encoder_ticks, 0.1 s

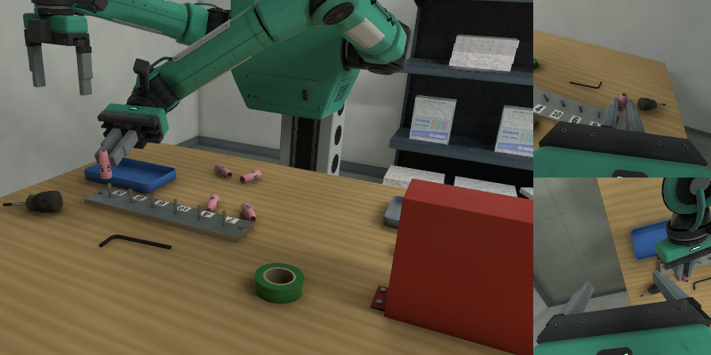R joints 106 30 -94 75 -78 97 -135, 690 -187 976, 0 0 -100, 0 100 0, 110. L joints 109 -1 -127 87 43 -76 -59, 745 -25 882, 90 21 -38, 23 -97 -1, 15. Torso joints 484. Camera 1299 543 1137, -84 -42 -35, -46 89 5
3250,2391,975,2904,1161,3149,517,110,3286,2037,607,3041,2532,1182,1374,15,484

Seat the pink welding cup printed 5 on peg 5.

3250,2391,975,2904,1161,3149,517,110,3285,2037,606,3040,2532,1183,1374,0,484
